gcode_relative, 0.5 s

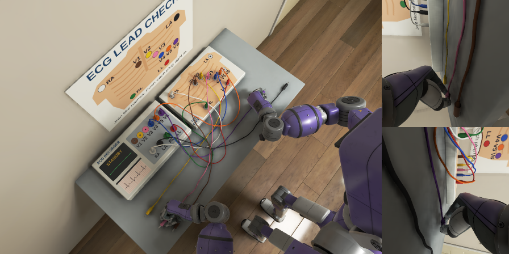R 482 -292 18, 10 -81 -57, 99 6 8, 0, tips 13 35 124, 16 57 126, 6 45 63, -10 43 56. L 446 353 18, 7 82 -57, -100 4 -8, 1, tips 14 -35 124, 17 -57 126, 6 -45 63, -10 -42 56. Base. Camera 401 243 1054, 20 -21 -96, -75 -66 -1

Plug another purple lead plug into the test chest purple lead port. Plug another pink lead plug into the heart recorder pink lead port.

T1 G91 G1 X-0.1 Y0.3 Z5.5 A0.0 B0.0 C0.0 S0.2
T1 M100 (thumb) 0.0 -4.0 2.0
T1 M100 (index) -0.4 4.9 2.0
T1 M100 (middle) 0.0 0.0 1.1
T2 G91 G1 X-0.1 Y0.1 Z6.1 A0.0 B0.0 C0.0 S0.4
T2 M100 (thumb) 0.0 1.0 1.0
T2 M100 (index) -1.0 -2.1 1.1
T2 M100 (middle) 0.0 0.0 1.2
T2 M100 (ring) 0.2 -1.0 0.0
